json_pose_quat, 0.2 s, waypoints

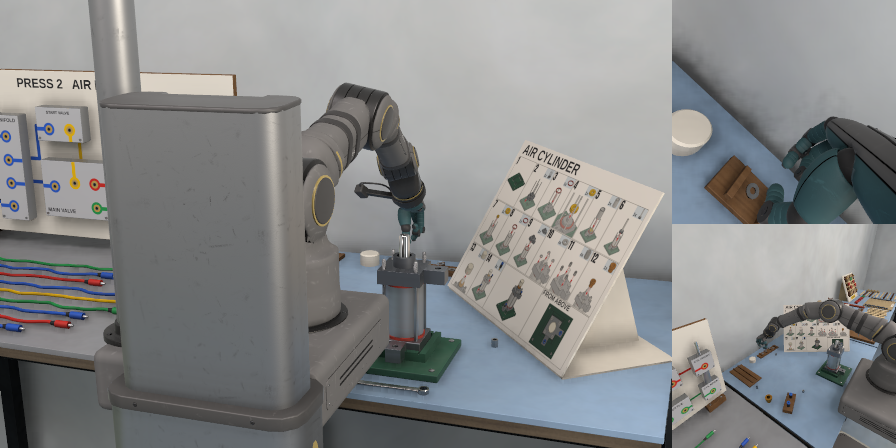R 705 21 849, 0 0 -100, 100 -7 0, 10, tips 14 23 90, 14 56 91, 5 36 62. Base. Camera -1058 -487 1414, 90 34 -27, 35 -94 -2
{"arm": {"position": [0.705, 0.021, 0.849], "rotation": [0.001, -0.731, -0.682, 0.000], "gripper": 0.010, "thumb": [0.014, 0.023, 0.090], "index": [0.014, 0.056, 0.091], "middle": [0.005, 0.036, 0.062]}, "base": [0.000, 0.000, 0.000]}

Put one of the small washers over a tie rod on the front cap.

{"arm": {"position": [0.705, 0.022, 0.816], "gripper": 0.011, "thumb": [0.014, 0.022, 0.090]}}
